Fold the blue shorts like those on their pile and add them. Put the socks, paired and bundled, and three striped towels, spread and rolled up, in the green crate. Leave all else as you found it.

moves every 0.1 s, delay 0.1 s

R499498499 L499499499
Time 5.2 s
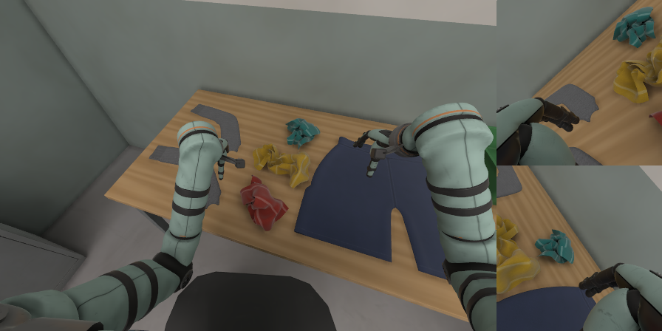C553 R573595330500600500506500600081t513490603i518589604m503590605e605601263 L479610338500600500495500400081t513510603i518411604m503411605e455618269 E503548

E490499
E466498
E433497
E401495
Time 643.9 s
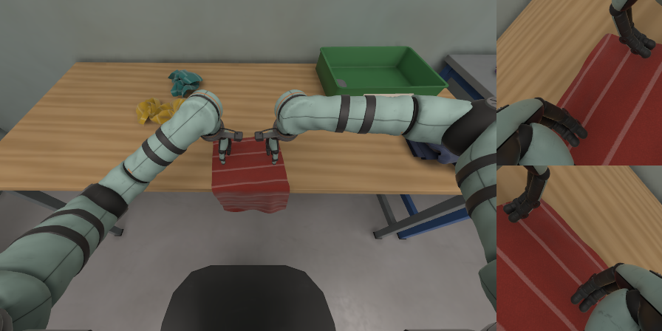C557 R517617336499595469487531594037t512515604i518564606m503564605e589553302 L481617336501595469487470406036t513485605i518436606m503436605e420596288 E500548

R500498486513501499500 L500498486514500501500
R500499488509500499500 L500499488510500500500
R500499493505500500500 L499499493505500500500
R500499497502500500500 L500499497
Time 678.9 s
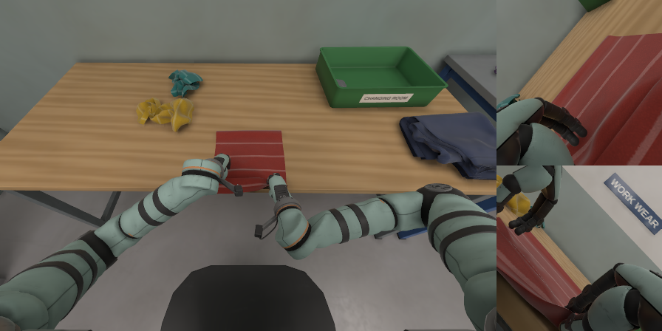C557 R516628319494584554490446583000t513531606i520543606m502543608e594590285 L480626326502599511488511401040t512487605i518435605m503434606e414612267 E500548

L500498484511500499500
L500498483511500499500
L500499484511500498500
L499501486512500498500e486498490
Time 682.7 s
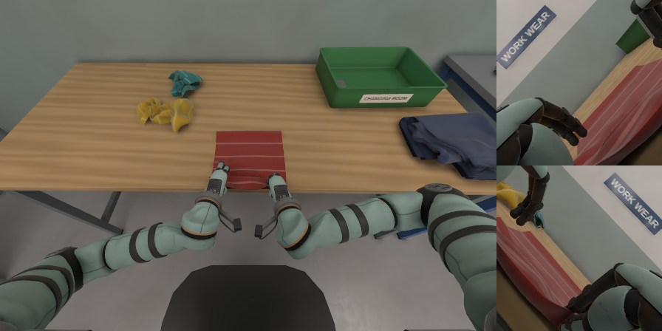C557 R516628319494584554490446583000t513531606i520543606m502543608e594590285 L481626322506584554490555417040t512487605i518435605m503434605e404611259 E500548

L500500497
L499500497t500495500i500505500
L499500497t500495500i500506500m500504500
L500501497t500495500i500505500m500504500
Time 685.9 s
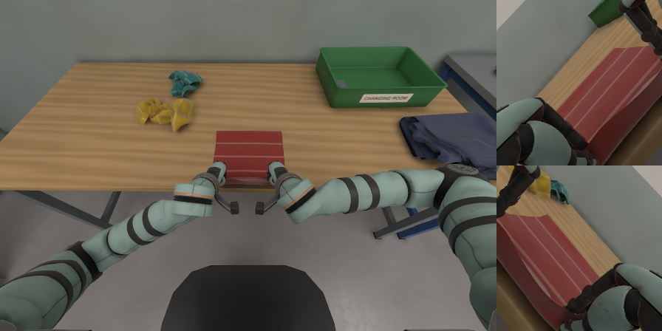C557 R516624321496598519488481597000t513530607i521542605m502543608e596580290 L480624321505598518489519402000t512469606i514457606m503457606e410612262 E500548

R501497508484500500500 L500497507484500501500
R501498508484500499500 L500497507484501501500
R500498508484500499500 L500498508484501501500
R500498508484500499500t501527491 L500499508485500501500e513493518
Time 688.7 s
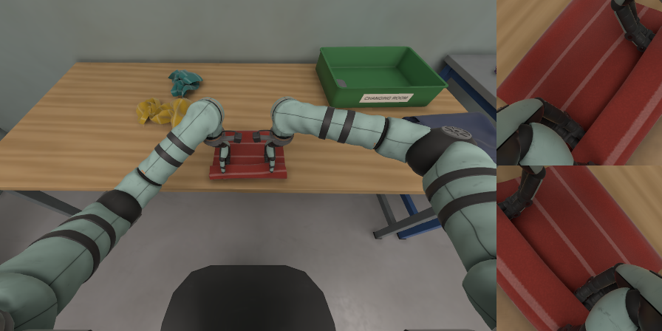C557 R516628334500585448488552585030t513519605i519561606m503562606e584567302 L480628334501585448488448415032t512483605i517438606m503439605e427600287 E500548

R499498501514500499500i499502499 L500498501514500501500
R499498500514500500500 L500498501513501500500
R499499500513500500500 L500499501513501500500
R500499501512500500500t500501500 L500500500512500501500
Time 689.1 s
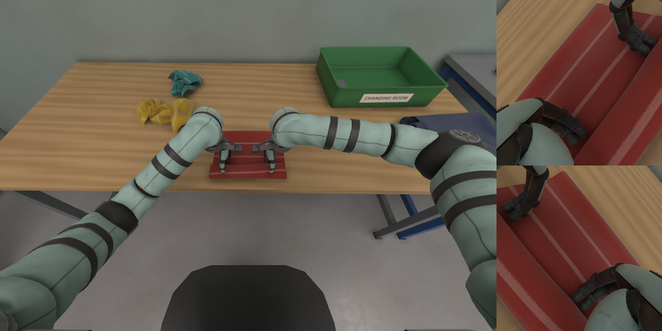C557 R516628335500595467488532594041t513512605i518566605m503566605e587568300 L480628336500594467488467406040t512487605i518434606m503434605e425604282 E500548

R500500502511500500500 L501500501511500501500
R500500501510500499500 L501500501510500500500
R500500501509500499500 L500500501509500500500
R499501501508500500500 L500501501508500500500
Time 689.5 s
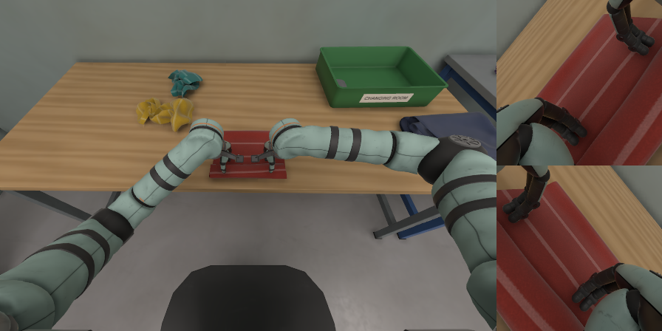C557 R516628337501598481488519598040t513513604i518566605m503566605e589570299 L480628337499598481488481402040t512487605i518434606m503434605e422606279 E500548

R499502501507499500500 L500501501507500500500
L500500500505500500500
R500499499502500500500
hold
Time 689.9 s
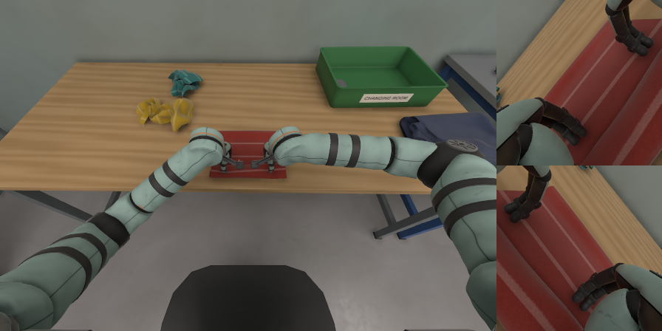C557 R516629338501600491488509599040t513513604i518566605m503566605e589572298 L480629338499600491488491401040t512487605i518434606m503434605e420607277 E500548

hold
R500499499 L500495499502500500500t500502500i500498500m500498501
L501491498505501499500
L501487496508501499500m500498500
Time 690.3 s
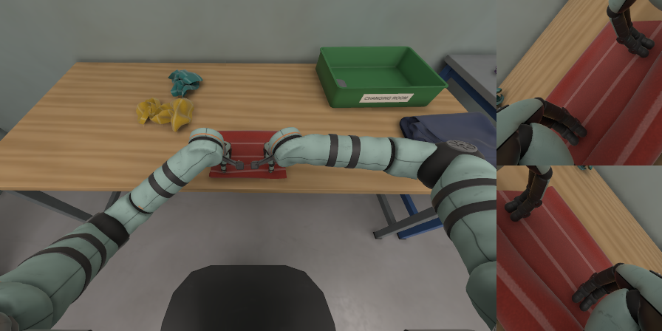C557 R516629338501600492488508599040t513513604i518566605m503566605e589572297 L480628338499600494488494401042t512488605i518434606m503433605e420607277 E500548

L501485494512501498500
L501488491514501498500
L500493488515500498500
L500497485516500498500
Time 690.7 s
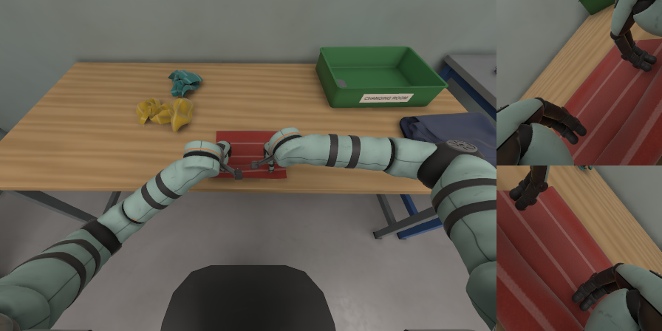C557 R516629338501600492488508599040t513513604i518566605m503566605e589572298 L481623336502599512486513402044t512489605i518433606m503432605e417608273 E500548

L500498482515500498500
L499499482515500498500
L500501484515500498500
L500506488515500498500
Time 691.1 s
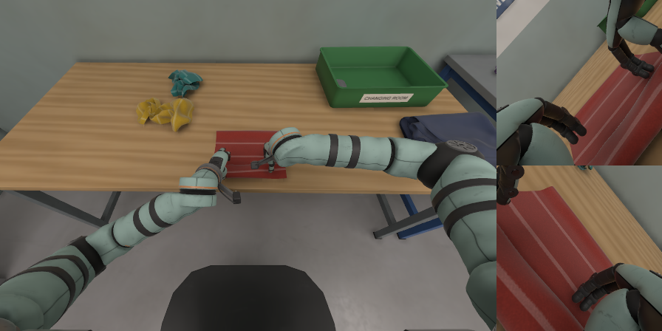C557 R516629338501600492488508599040t513513604i518566605m503566605e589572298 L481623330505593535487536407044t512489605i518432606m503432605e411611265 E500548

L499510492514500498500
L500510495511500498500
L500507497507501499500
L500503498
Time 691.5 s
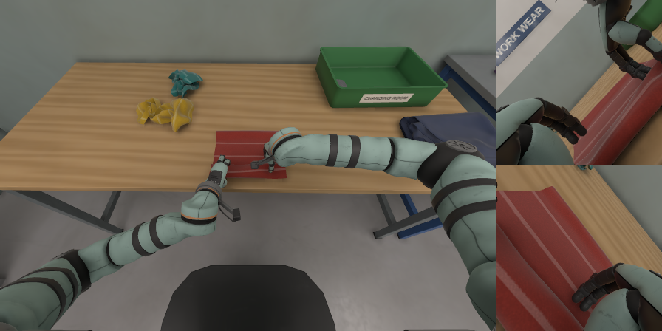C557 R516629338501600492488508599040t513513604i518566605m503566605e590572298 L481627327507585552489552416044t512489605i518432606m503432605e406613258 E500548

L500500499501500500500
hold
hold
L500499502t500500499
L500500505
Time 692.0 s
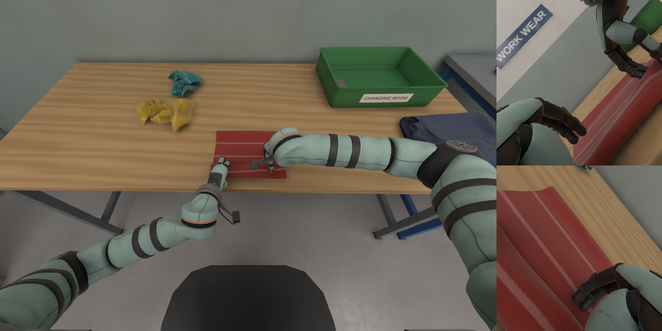C557 R516629338501600492488508599040t513513604i518566605m503566605e589572298 L481627327507584553488554417044t512489605i518432606m503432605e405613257 E500548

L500500505t501501499e499496507
L500499505
L500499505501500499500
L500499505
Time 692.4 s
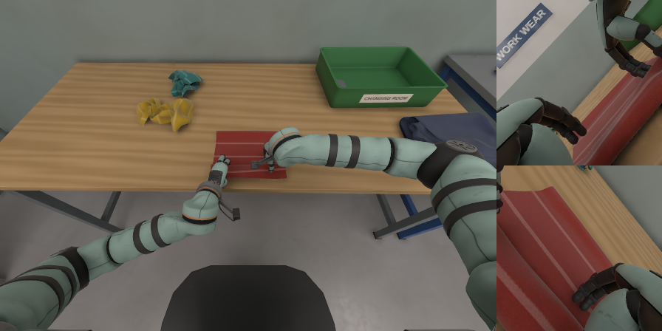C557 R516630338501600492488508599040t513513604i518566605m503566605e589572298 L481628330507584553488554417044t513489604i518432606m503432605e405612259 E500548

L500499505t500501501
L500499505
L500498505
L500498505
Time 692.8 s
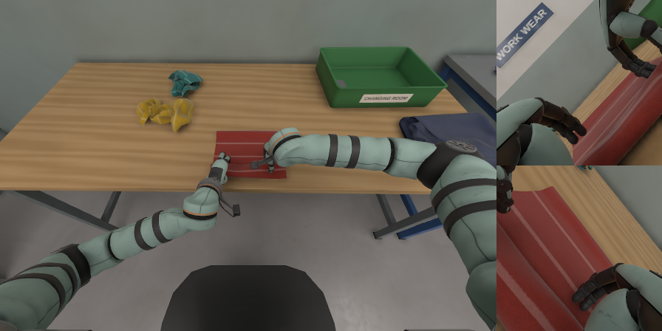C557 R516630338501600492488508599040t513513604i518566605m503566605e589572298 L481627332508584554489555417044t513489604i518432606m503432605e406611260 E500548

L500497505t499501500
L500496504
hold
Lt500499500
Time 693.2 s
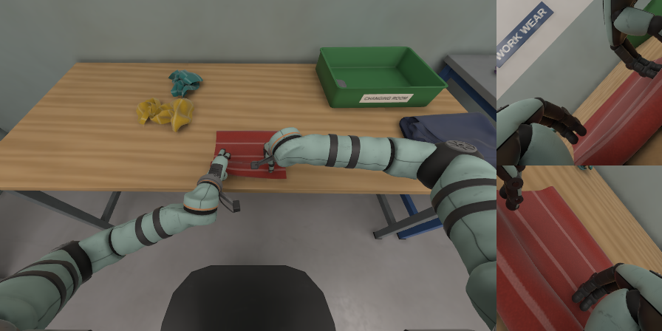C557 R516630338501600492488508599040t513513604i518566605m503566605e589572298 L481627334508584554489554417045t513490605i518432606m503432605e406611262 E500548

hold
hold
hold
R500495499502500500500t500498500i500502500m500502500
R499491498504500501500
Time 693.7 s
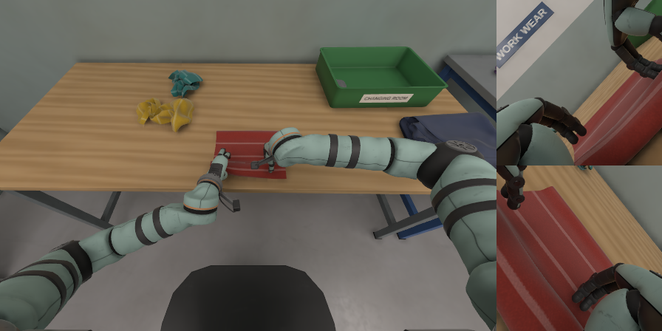C557 R516629338501600492488508599040t513513604i518566605m503566605e589572298 L481627334508584554489555417045t513489605i518432606m503432605e406611262 E500548

R499488497506499501500
R499486495509499501500
R499487493512499501500
R500490492513499502500
